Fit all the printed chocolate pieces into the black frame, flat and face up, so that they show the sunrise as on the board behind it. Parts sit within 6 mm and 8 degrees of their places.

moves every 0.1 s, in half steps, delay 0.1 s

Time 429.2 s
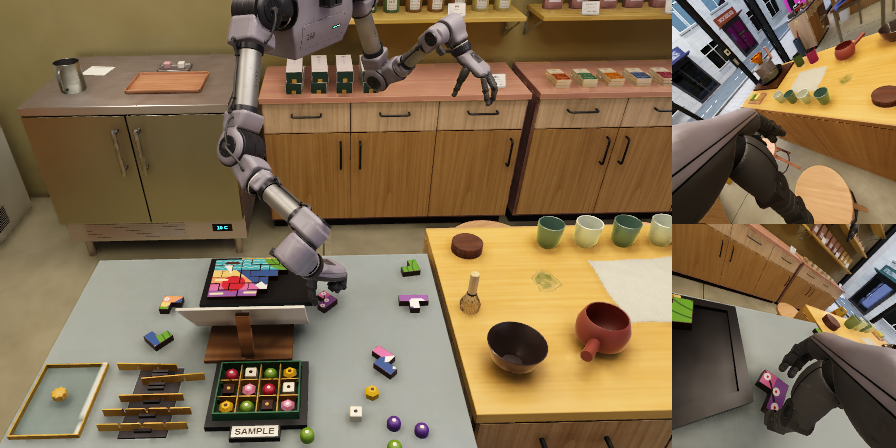C535 R493728502499600500569500573055t515512624i524582625m505582625r489540566l473538559e444649547 L609660655500600500418500557096t515512623i526395624m505394625r484394622l460398603e540660711

R500522500
R500518500
R500514500
hold
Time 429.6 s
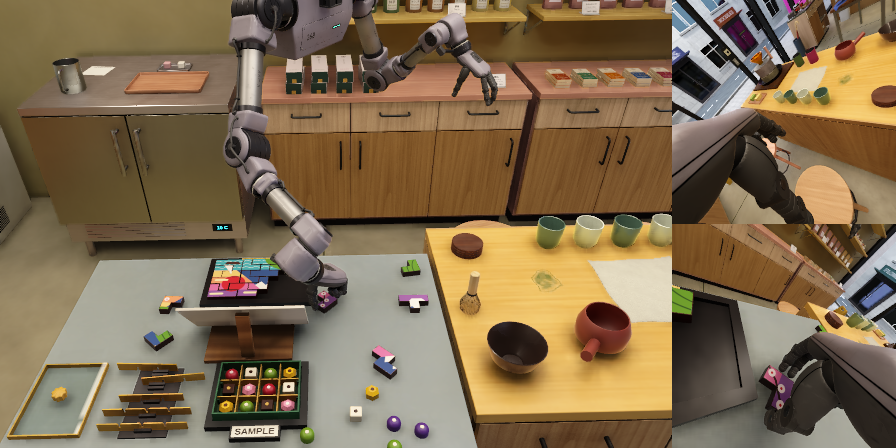C535 R493732502499600500569500573055t515512624i524582625m505582625r489540566l473538559e447650547 L609660655500600500418500557096t515512623i526395624m505394625r484394622l460398603e540660711

hold
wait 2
Rt500504500i500496500m500497500
Rt500505500i500495500m500495500
Rt500505500i500495500m500495500
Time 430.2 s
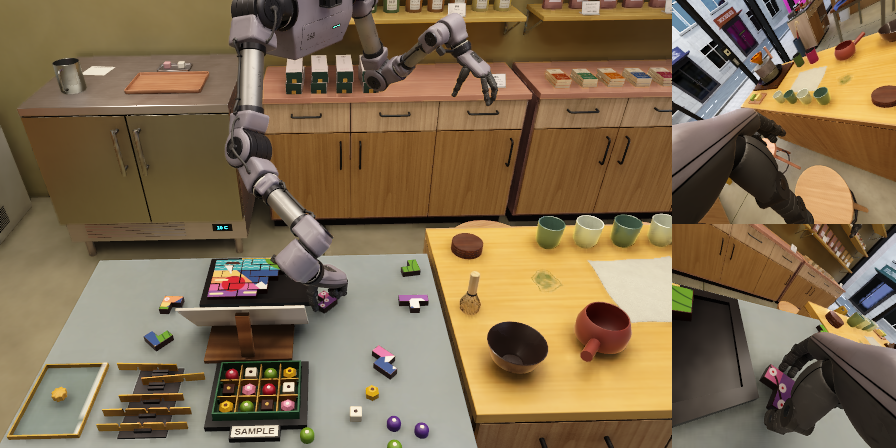C535 R493732502499600500569500573051t515514624i523580625m505580625r489540566l473538559e447650547 L609660655500600500418500557096t515512623i526395624m505394625r484394622l460398603e540660711

Rt500504500i500495500m500495500
Rt500501500i500500501m500499500
Rt500505499i500499500m500499499r500500499l500500499
Rt501510499i500497499m500497499r500500497l500500497
Ri500496499
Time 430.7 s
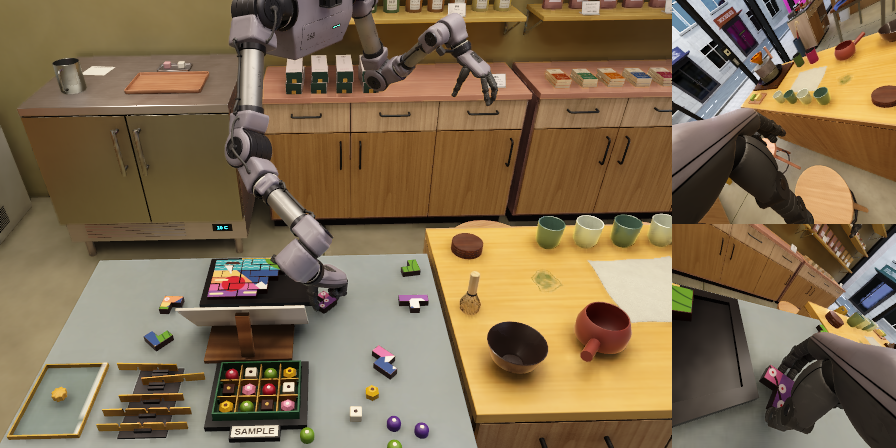C535 R493732502499600500569501573047t515516624i523578626m505578625r489540565l473538559e447650547 L609660655500600500418500557096t515512623i526395624m505394625r484394622l460398603e540660711

R500496500t501509499i500495499m500495499r500500497l500500498
R500490500i500494500r500500497l500500498
R500480500l500500498
R500470500m500495499r500500497l500500498
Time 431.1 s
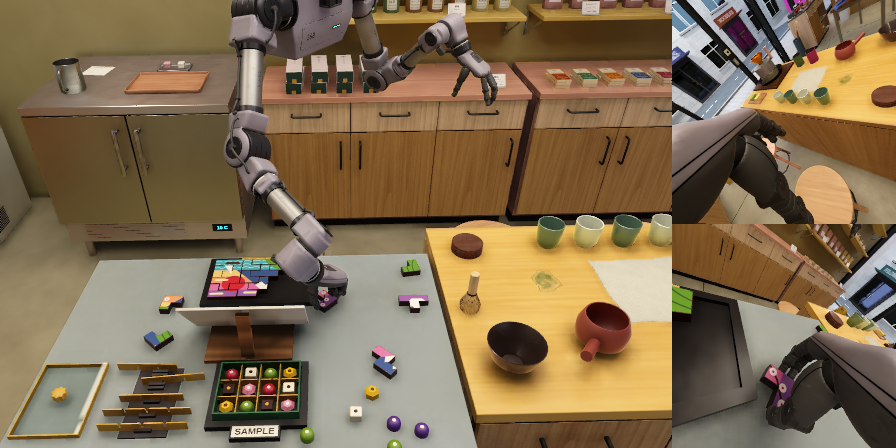C535 R493731502499600500569501573045t515517624i523577625m505577625r489540561l473538556e446649547 L609660655500600500418500557096t515512623i526395624m505394625r484394622l460398603e540660711

R500468500502500499500
R499476498r500501497l500501498
R496484501500504500500
R491486504500512500500
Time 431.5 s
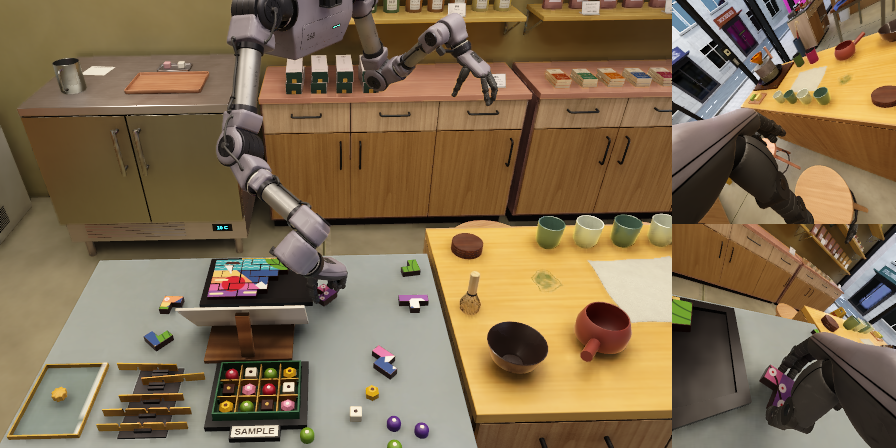C535 R493725502500600500569500573045t515517624i523577626m505577625r488541558l473538553e441649547 L609660655500600500418500557096t515512623i526395624m505394625r484394622l460398603e540660711

R482490509499522498500r500501499l500501498
R473496511499530498500
R468500514500534500500
R469500516502538499500
